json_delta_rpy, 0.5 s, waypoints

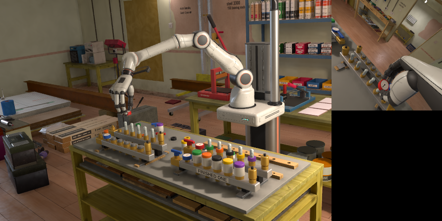R 742 -282 225, -1 1 -100, 96 29 0, 32, tips 21 38 176, 34 93 178, 9 91 178, -14 61 79, -31 60 72. Base. Camera 1916 1269 742, -66 -70 -27, -71 70 -8

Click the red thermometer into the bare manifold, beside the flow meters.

{"arm": {"position": {"x": 11.3, "y": -72.4, "z": -51.5}, "rotation": {"roll": 0.1, "pitch": -0.2, "yaw": 8.7}, "grip": 0.13, "thumb": {"thumb_x": 2.6, "thumb_y": 21.8, "thumb_z": -6.1}, "index": {"index_x": -2.0, "index_y": -13.0, "index_z": -3.9}, "middle": {"middle_x": -0.1, "middle_y": -9.3, "middle_z": -3.5}, "ring": {"ring_x": -0.4, "ring_y": 0.1, "ring_z": 0.0}, "little": {"little_x": 0.5, "little_y": 0.0, "little_z": -0.1}}}
